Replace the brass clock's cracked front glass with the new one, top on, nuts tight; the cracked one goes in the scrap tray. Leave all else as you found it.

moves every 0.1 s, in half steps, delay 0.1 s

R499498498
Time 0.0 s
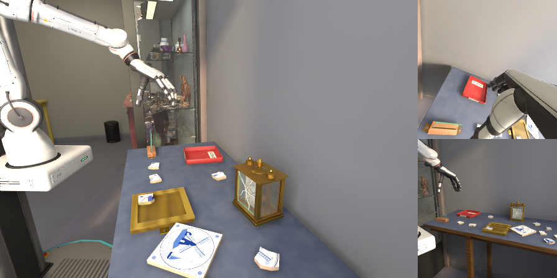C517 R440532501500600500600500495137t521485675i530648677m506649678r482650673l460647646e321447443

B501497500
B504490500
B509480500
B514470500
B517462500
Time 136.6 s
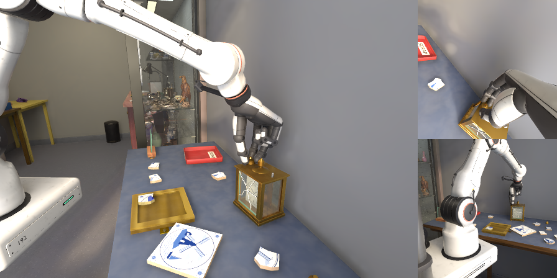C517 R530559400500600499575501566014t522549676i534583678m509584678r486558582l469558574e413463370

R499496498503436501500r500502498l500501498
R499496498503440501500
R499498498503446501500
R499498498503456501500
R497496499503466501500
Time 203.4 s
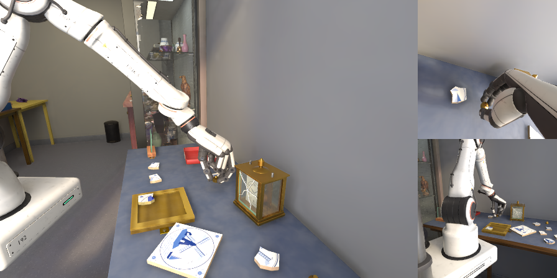C517 R506588423500600500598500479014t522549676i534584678m509584678r485561580l469559573e401458388

R497520499t500505499i499496499m500497499r500501499
R497512497r500501500
R497506497
Ri500497499
hold
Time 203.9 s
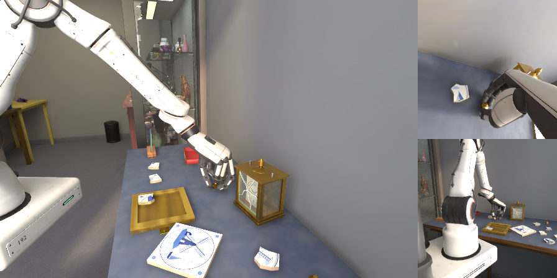C517 R506593423500600500597500475015t522548677i533583678m509584678r486561580l469559573e404460390

Rt500507498
Rt500508498i499496499
hold
Rt500503499i500499499m500499499
Rt500499500i500501500m500501500
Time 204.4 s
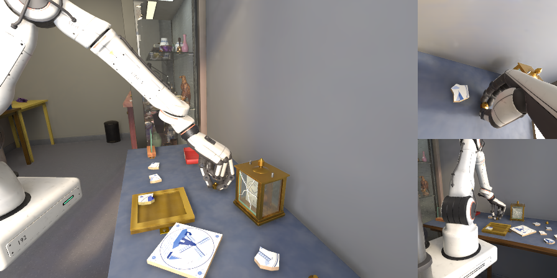C517 R506593423500600500597500475015t521548676i534583678m509584678r486561580l469559573e404460390

R497498499t500498500m500501500
Rt500497500i500502500m500502500
Rt500497500i500503500m500502500
Rt500495500i500506500m500505500r500500501l500500501
R499498498t500494500i500508500r500500504l500500504
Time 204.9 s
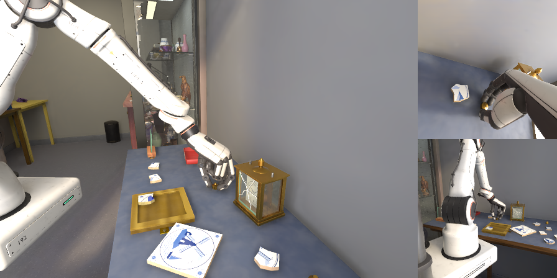C517 R505593423500600500597500475020t521545676i534586678m509587678r486561580l469559573e404460390

Ri500507500r500497508l501497507
Rt500497500i500503500r500498505l501498504
R501498497m500501500r500496506l501497506
Rt500501500r500498507l501498506
Rt500503500m500499500
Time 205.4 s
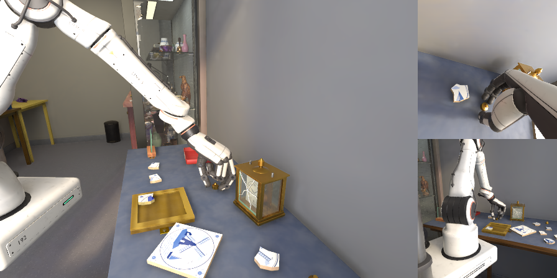C517 R506593423500600500597500475031t521539676i534592678m509591678r486557588l469556580e404460390

Rt501507499i500498499m500497499r500501501l501500501
Rt501510498i499496499m499496498r500500496l501501496
R497496499t501509498i499496499m499496499r500500496
R497490499r500500496l501501496
R499480496i500498500m500498500r500501496l501501496
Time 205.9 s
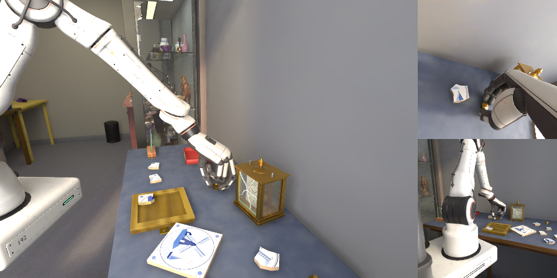C517 R506593423500600500597500475018t522549675i533589677m508587677r486557589l470556580e404460390

R501464496500496500500t500501500i500499500r500501496
R502446493500492500500t499493502i501502501m501504501r500500503l500499503
R504426492500486500500t499492502l500499504
R505412490500480500500
R507400489500476500500r500500503l500500503
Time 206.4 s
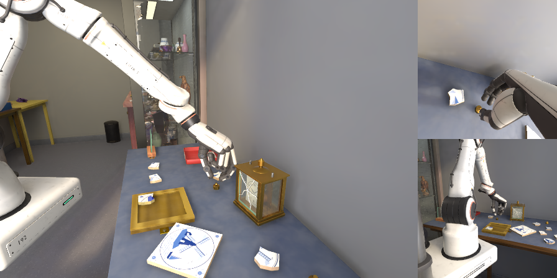C517 R507579422500600500599500483024t521544676i534590678m509589677r486557590l470556581e396455384

R510396486501474502500r500500503
R511400483501472502500r500500503l500500503
R518410477503472501500r500500502
R528424465502472499500
R540448450500472500500
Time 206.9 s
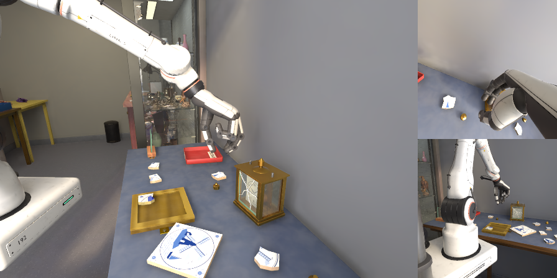C517 R510555418500600500600500506026t521543676i534590678m509590678r486557593l469556584e388451378

R549472439501474502500
R557486430503474501500
R563494424502474499500
R561498424500476500500
R555500433500478500500
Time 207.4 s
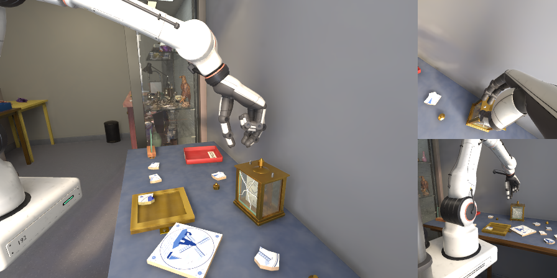C517 R524547402499600500595501531026t521543676i534590678m509590678r486557593l469556585e397454373

R541498448501482497500
R526498464501488497500
R514498478499494498500
R505498490499498498500
hold
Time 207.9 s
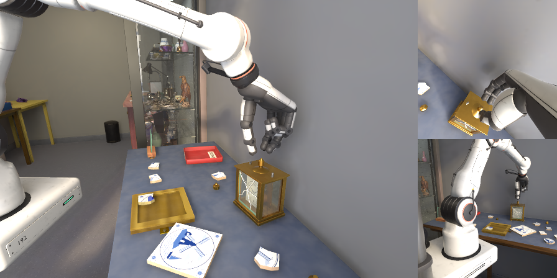C517 R535547389499600500589501545026t521543676i534590678m509590678r486557594l469556585e408459369

hold
hold
hold
hold
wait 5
R498506501
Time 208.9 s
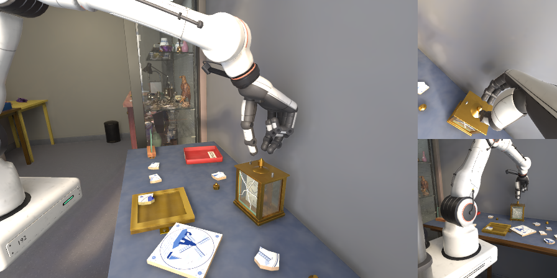C517 R535547389500600500589500545026t521543676i534590678m509590678r486557594l469556585e407459368

R498514501
R497524499
R499528498
R497528499
R497522499
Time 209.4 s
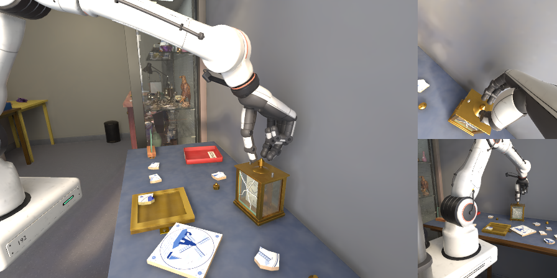C517 R535553389500600500589500545026t521543676i534590678m509590678r486557594l469556585e409460369

R497514499
R497508499
hold
hold
hold
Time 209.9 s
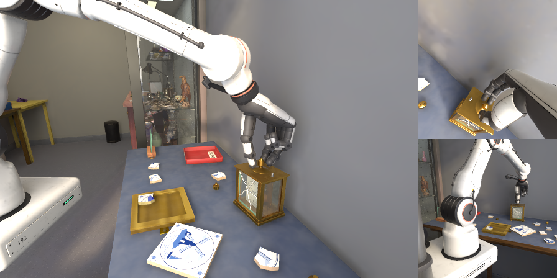C517 R535557389500600500589500545026t521543676i534590678m509590678r486557594l469556585e410461369

Rt500505500i500495500m500495500
Rt500510500i500490500m500490500
Rt500504499i500499499m500498499l501500499
Rt500500501i500499500m500499500l501500500
Rt500503500i500497500
Rt500503501i500497501m500501501
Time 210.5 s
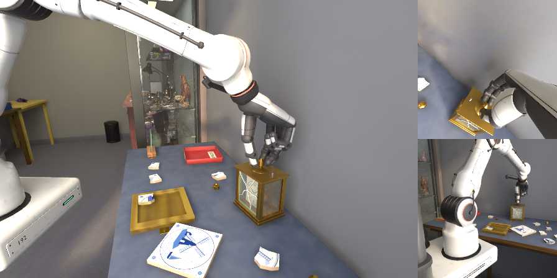C517 R535557389500600500589500545017t521548677i534585678m509585677r486557593l470556584e410461369

Rt500505500i500496500
Rt500507498i499498499m499496499r500500499l500500499
Rt501512496i499495498m499493498r500500496l500500496
Rt501507497i499498499m500495498l501500496
R499498498t501508497i499497499r500500496l501501496
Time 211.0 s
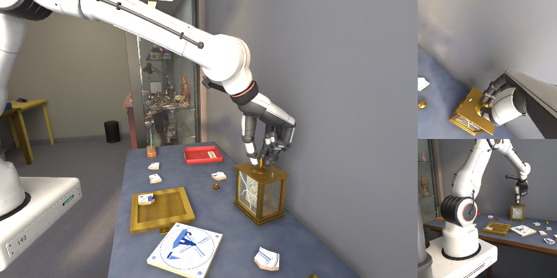C517 R535557389500600500589500545009t521552676i534581678m509583678r486557590l470556581e410461369

Rt501510496i499496498m500496498r500500496l501501496
Rt501511496i499495498m499495498r500500496
Rr499501496l500501497
Rt501511497r499501496l500501497
Rr500501496l500501497
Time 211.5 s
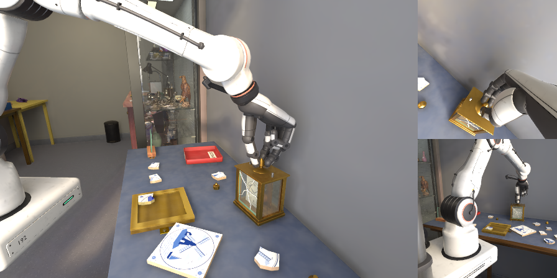C517 R535557389500600500589500545008t521553676i533581677m508583677r486558584l470558576e410461369

hold
R497496499r500501497l500501497
hold
hold
R497492499t500510497r499502499l500501499
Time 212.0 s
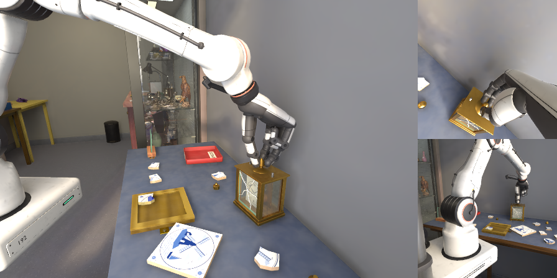C517 R535557389500600500589500545008t521553676i533581677m508583677r486558580l469559573e410461369

R497490499
R499486498
R499482498
R497480499t501511497m500494498r500502499
R497478499t501513496i499494498m500493497
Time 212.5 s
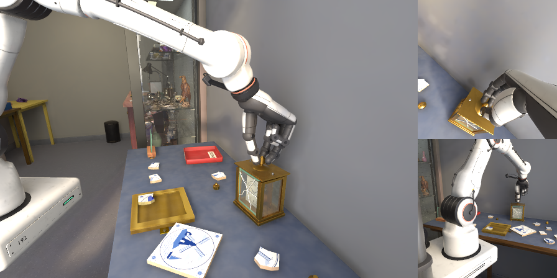C517 R535554389500600500590500545008t521553676i533581677m508583677r486560580l469560572e409460368

R497478499t501515495i499493498m500492497
R497480499t501516495i498492498
R498484501
R498488501i498492497m500491496
hold
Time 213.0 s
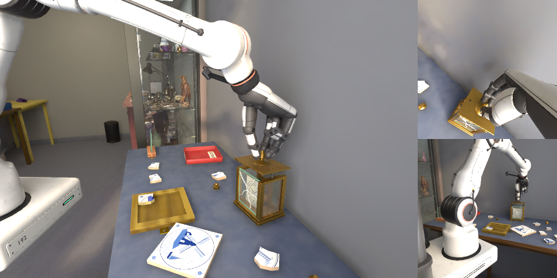C517 R535550389500600500589500545007t521554676i533581678m509583678r486561579l469560572e408460369

hold
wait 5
R496494499
R491488505
R482484515500502500500
R470484525500506500500
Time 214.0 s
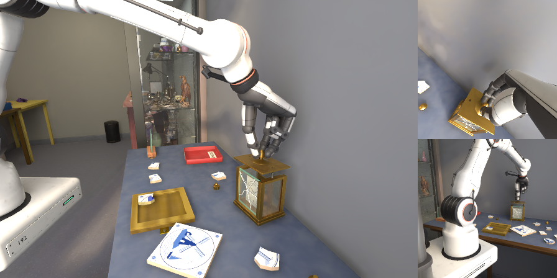C517 R535550390500600500590500545007t521553676i533581677m509583678r486561579l469560572e407459369

R456488538499508498500
R447488550499508498500
R441490556500508500500
R439494557500508500500
R436496560500510500500
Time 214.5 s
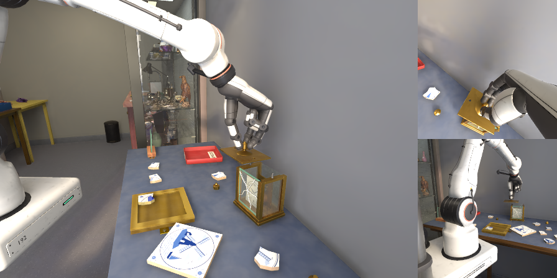C517 R523547401501600500592499538007t521553676i533581677m509583678r486561579l469560572e396453372

R436496560500510500500
R436496560500508500500
R437496557500508500500
R438496559500510500500
R438494559500510500500
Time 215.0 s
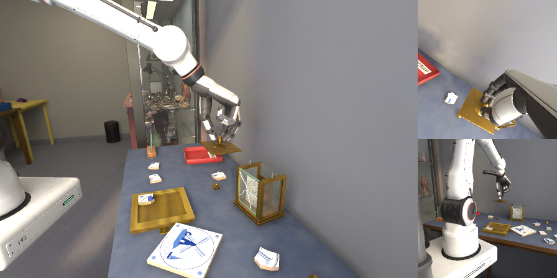C517 R505548419502600500596498529007t521553676i533581677m509583678r486561579l469560572e380449374

R436494560501510502500
R435496558503510501500
R437498557502510499500
R442502553500510500500
R447514550501510502500
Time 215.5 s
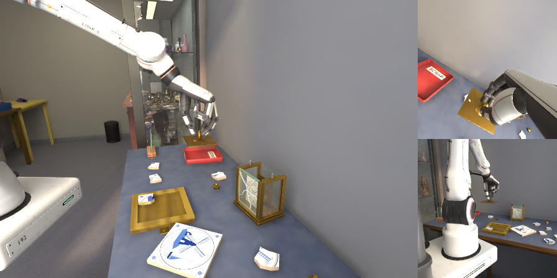C517 R488548436503600500598497519007t521553676i533581677m509583678r486561579l469560572e372447374

R455528541501508502500
R467548528500508500500
R477562518502510499500
R483574512502510499500
R487578506502510499500
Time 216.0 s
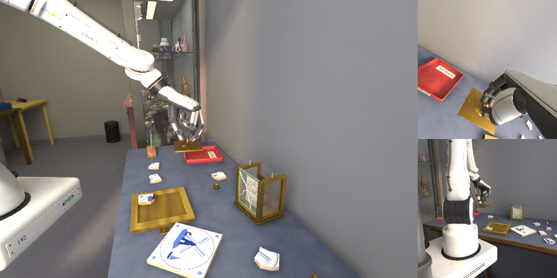C517 R479560445503600500599497510007t521553676i533581677m509583678r486561579l469560572e375448379

R489580506502508499500
R491574505500508500500
R491566505500508500500
R493554504501506497500
R494540500501504497500t502515495i499493498m499490495
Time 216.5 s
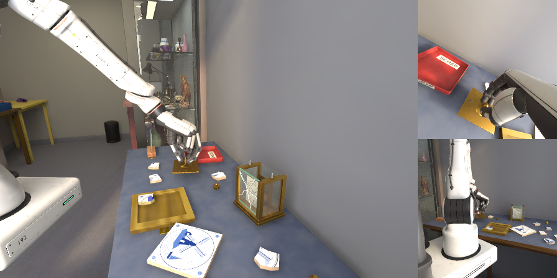C517 R477580447503600500600497503007t521553676i533581677m509583678r486561579l469560572e383451387

R496530499
R497518499
R497512499
R499504498
R499500498
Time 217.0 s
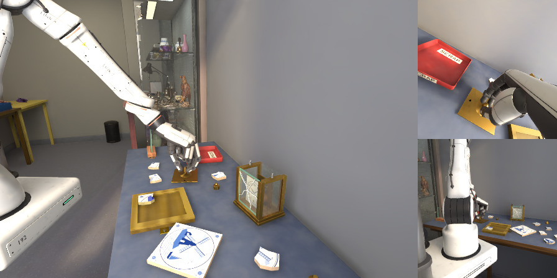C517 R476589448504600500600496501007t521553676i534581678m508582677r486561579l469560572e387453391

R499498498
Rt501514496m500491496
hold
hold
Rt501507498i499497499m500495498
Rt500500499i499500500m499500500
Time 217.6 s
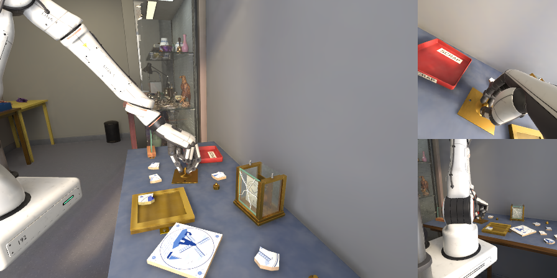C517 R476589448504600500600496501007t521553676i534581678m509583677r486561579l469560572e387454392

Rt500499500i500501500m500501500
Rt500499500i500502500m500502500
Rt500498500i500502500m500502500
Rt500498500i500503500m500503500
Rt500497500r500499502l500499502
R499494498t500495500i500504500m500503500r500497506l501498505
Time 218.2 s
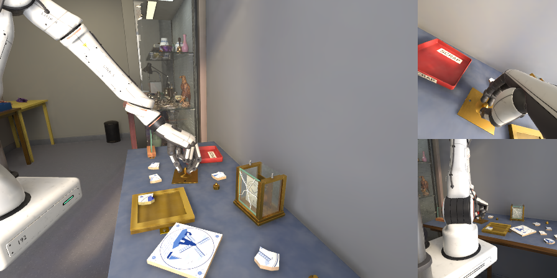C517 R476589448504600500600496501014t521550676i533584678m508586678r486561579l469560572e387454392

R499486498m501501500r500498505l500499505
R499476498r500498509l501499505
R499464498t501499500l500500504
R501446496500498500500r500499507l502497505
R502432493500494500500r500500503l501497505
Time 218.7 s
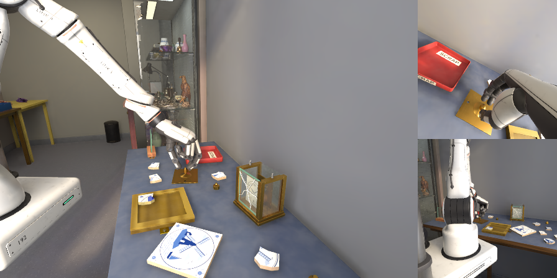C517 R476584448504600500600496501021t521545676i534588678m509588678r486558589l469558579e385452389

R505418490500492500500r500500503l501498504
R508410487500490500500r500499502
R514412480501488502500
R522422471501488502500
R534438457500486500500
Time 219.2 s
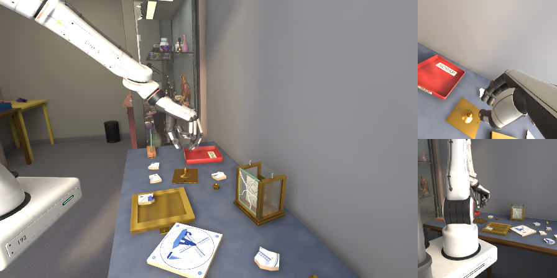C517 R478563445504600501599496509021t521545676i534588678m509588678r486557594l470555584e375448379

R545462445498486501500
R557480430500488500500
R562492422500488500500
R562498420500488500500
R562498422499488498500
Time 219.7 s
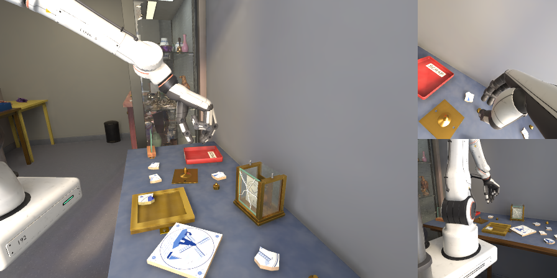C517 R492553429503600501598496521021t521545676i534588678m509588678r486557594l470555584e374448374

R563498419499488498500
R560498423499488498500
R563498419499486498500
R565500417499486498500
R563500419501488497500
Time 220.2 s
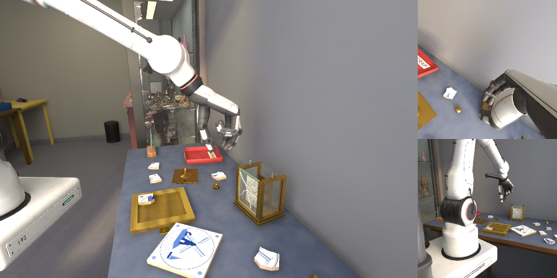C517 R509553408503600501594496533021t522545676i534588678m509588678r486557594l470555584e384450372

R562500422501488497500
R553500433499488498500
R542502443499490498500
R529502461499494498500
R516500478
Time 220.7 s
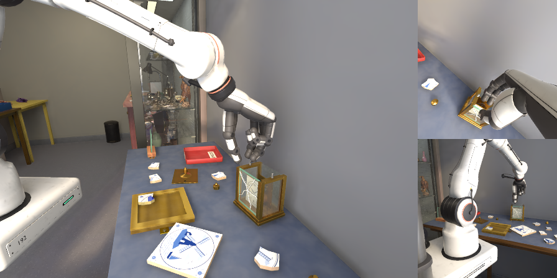C517 R525554388503600502590496544021t522545676i534588678m509588678r486557594l470555584e399455368

R507500489499500498500
hold
hold
R497498499
hold
hold
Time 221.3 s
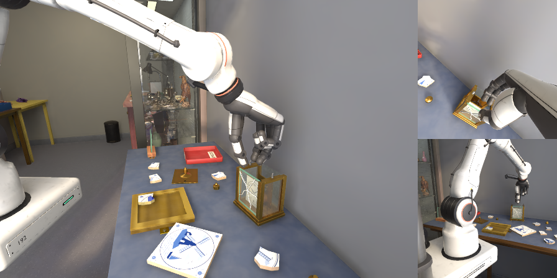C517 R528554385504600502589495545021t522545676i534588678m509588678r486557594l470555584e401456367

hold
R497504499
R498512501
R498522501
R497528499
R497530499
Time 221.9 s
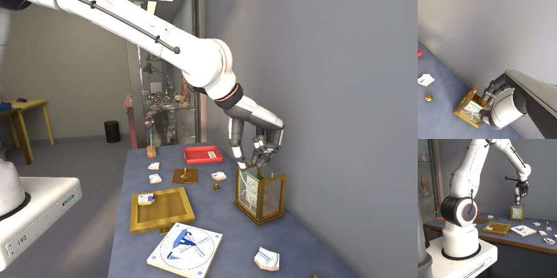C517 R528558385504600502589496545021t522545676i534588678m509588678r486557594l470555584e402456367

R496528499
R496522499
R497518499
R499512498
R500506500
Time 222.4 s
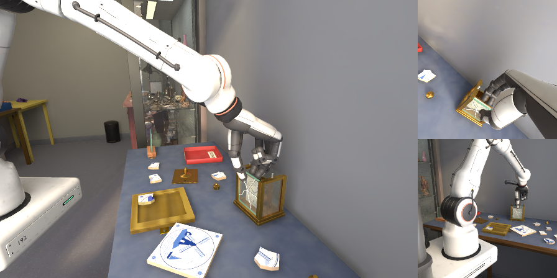C517 R528565385504600502589496545021t522545676i534588678m509588678r486557594l470555584e405457367

hold
R497498499
hold
R497498499
Rt500502500i500498500m500497500
Rt500504500i500495500m500495500
hold
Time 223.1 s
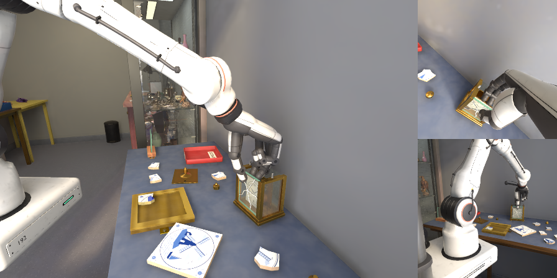C517 R528565385504600502589495545019t522546676i534587678m509586678r486557594l470555584e405458367

Rt500504500i500495500m500495500
Rt500504500i500495500m500495500
Ri500495500m500495500
Rt500504500i500495500m500495500
Rt500504500i500495500m500495500
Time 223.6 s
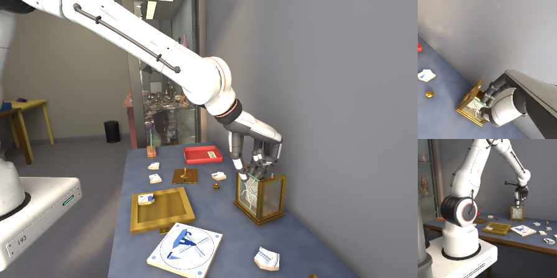C517 R528565385504600502589495545006t522552676i534579678m509579678r486557594l470555584e405458367

Ri500495500m500496500
Rt499500500i500499500m500499500
Rt500506498i499498498m499498498r500501498l500500499
Rt501512496i498495498m499495497r500500496l501501496
Rt501515495i498494497m499493496r500500496
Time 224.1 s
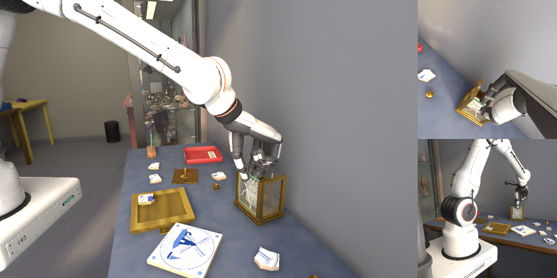C517 R528566385504600502589495545000t522554676i534576678m509575678r486557593l470555584e405458367

Rr500500496l501501496
Ri499493498r500500496l501501497
Ri499493498r500500496l501501497
Rr500501496l500501497
Rr500501496l500501497
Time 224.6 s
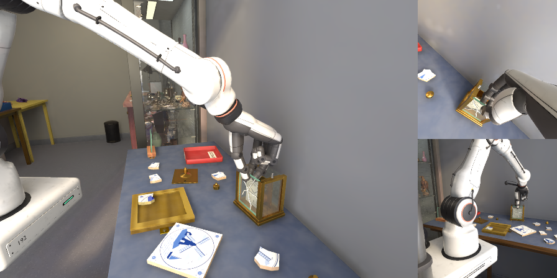C517 R528566385504600502589495545000t521555676i533575678m509575677r486557586l470557578e405458367

R497496499
R497492499r499501496l500501497
R497484499
R497476499
R497466499r500502498l500501499
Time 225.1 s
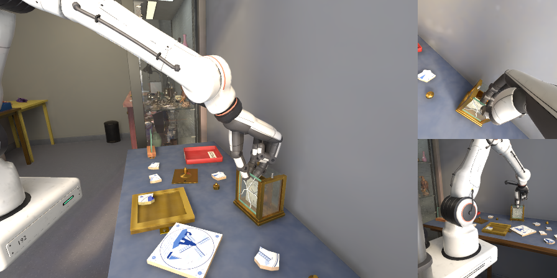C517 R528564385504600502589495545000t521555676i533575678m509575677r486558581l469559573e404457367

R497456499
R499448498
R499444498
R497446499
R497446499
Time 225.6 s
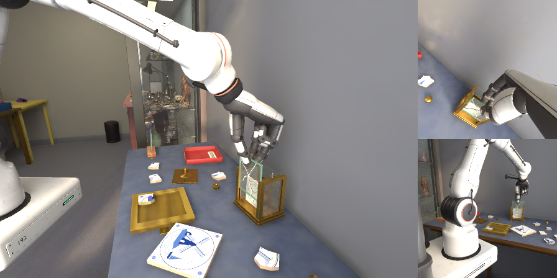C517 R528553385504600502589495545000t521555676i533575678m509575677r486560580l469560573e400455367

R498446501
R500446500
R497446499
R497454499
R499466498
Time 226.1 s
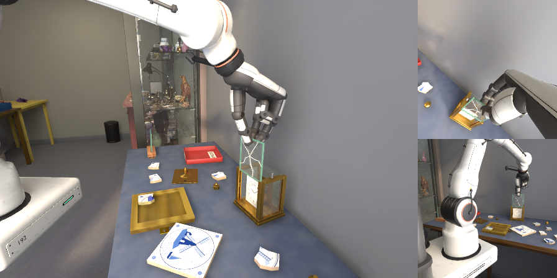C517 R528537385504600502589495545000t521555676i533575678m509575677r486560580l469560573e396453367

R499478498
R497488499
hold
hold
hold
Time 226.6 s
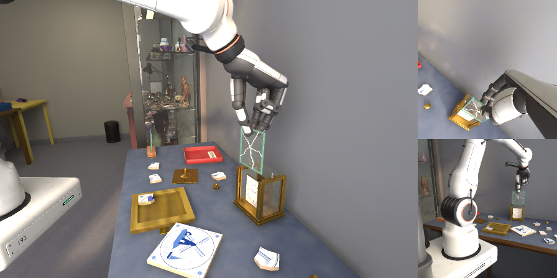C517 R528533385504600502589495545000t521555676i533575678m509575677r486560580l469560573e396453367

R496498508
R492498520
R488496538501502497500
R483496554503504495500
R477498575503506495500
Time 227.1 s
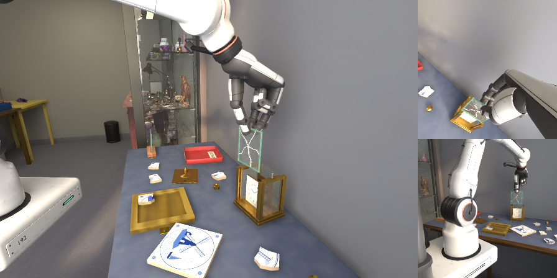C517 R526533391505600503590494544000t521555676i533575678m509575677r486560580l469560573e393452369

R473498589502506493500
R472496598502506493500
R472496598502506493500
R471498596503506495500
R471498601504504494500
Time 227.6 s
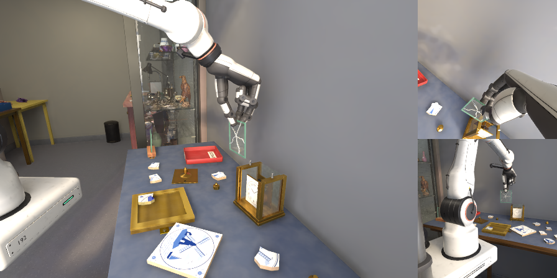C517 R521533414510599504592489539000t521555676i533575678m509575677r486560580l469560573e387450373

R470498599504504492500
R470498599504506492500
R470498599504506492500
R473498600504506494500
R472498598504506494500
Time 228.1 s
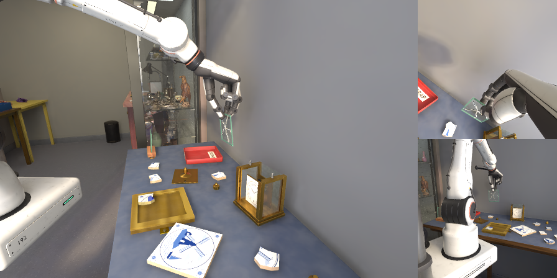C517 R514533442517598505592482534000t521555676i533575678m509575677r486560580l469560573e384450379

R471498596504506494500
R471496596504506492500
R472498598504506492500
R473498600504506492500
R473500594504506494500
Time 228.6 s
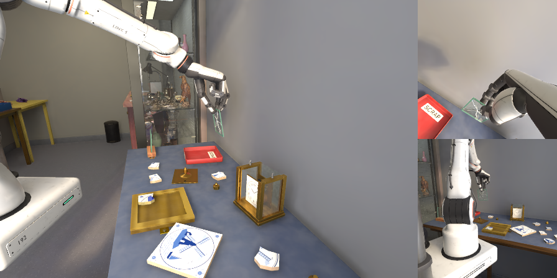C517 R507533470523597507593476528000t521555676i533575678m509575677r486560580l469560573e386452388

R473508589504506494500
R476520580504504492500
R479538564504504492500
R484554548504506492500
R488576532504506494500
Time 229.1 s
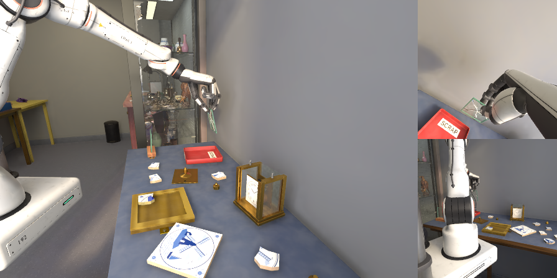C517 R501540494529595508593469521000t521555676i533575678m509575677r486560580l469560572e389458402

R492588520504504494500
R495580510504504494500
R494564506503504495500
R495542504t502514496i498492497m500494498r499501499
R496526501501502497500
